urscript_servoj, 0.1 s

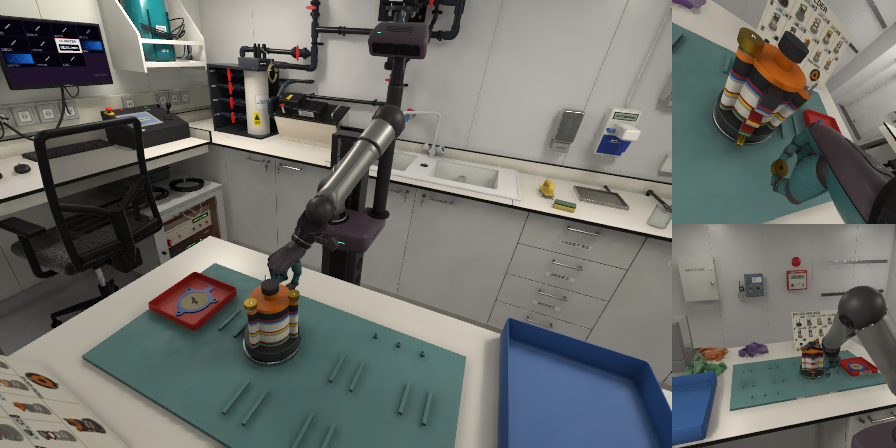R joints -74 35 -68 116 15 22 36, 504 82 73, 0 0 -100, 87 -49 0, 10, tips 15 29 124, 15 64 125, 6 45 63, -10 42 56, -22 41 51. Torso joints 695. Base. Camera 1087 473 661, -81 -35 -47, -43 90 6
servoj([-1.2947, 0.6134, -1.1806, 2.0305, 0.2606, 0.3796, 0.6224])
rq_move(227)
set_thumb([0.015, 0.029, 0.124])
set_index([0.015, 0.064, 0.125])
set_middle([0.006, 0.045, 0.063])
set_ring([-0.010, 0.042, 0.056])
set_little([-0.022, 0.041, 0.051])
set_torso([0.695])
set_base([0.000, 0.000, 0.0000])

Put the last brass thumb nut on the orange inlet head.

servoj([-1.4537, 0.5154, -1.3885, 1.9415, 0.1593, 0.5834, 0.6296])
rq_move(255)
set_thumb([0.017, 0.042, 0.121])
set_index([0.017, 0.050, 0.122])
set_ring([-0.011, 0.042, 0.056])
set_little([-0.021, 0.041, 0.051])
set_base([0.000, 0.000, -0.0006])
